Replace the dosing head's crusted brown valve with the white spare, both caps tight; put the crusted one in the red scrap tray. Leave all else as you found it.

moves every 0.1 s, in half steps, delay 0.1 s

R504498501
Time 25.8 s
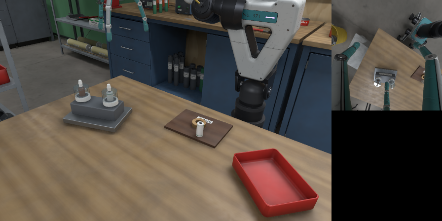C531 R460551466500600500579500438175t500404700i583548700m417548700e488476551

hold
R501498504500502500500
R496498507498504499500
R490500514496508499500e494526521
R486502521494512498500e492538531
R483506526492516498500e488548536
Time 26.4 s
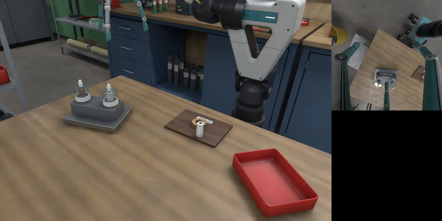C531 R459551467501600499577499437175t500404700i583548700m417548700e488477553

R478508529492520498500e487556540
R475514531491522496500e485564542
R473520532491524496500e483574541
R475526531491524494500e479582540
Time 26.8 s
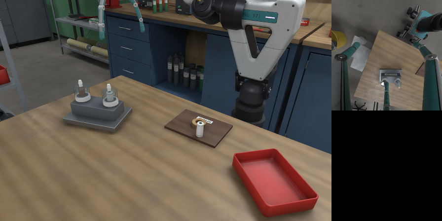C531 R455553472502600494570494429175t500404700i583548700m417548700e486486560

R474530526492524492500e474590535
R477536519492524490500e470596529
R477542510492524490500e464600518
R479546501493522488500e461602508
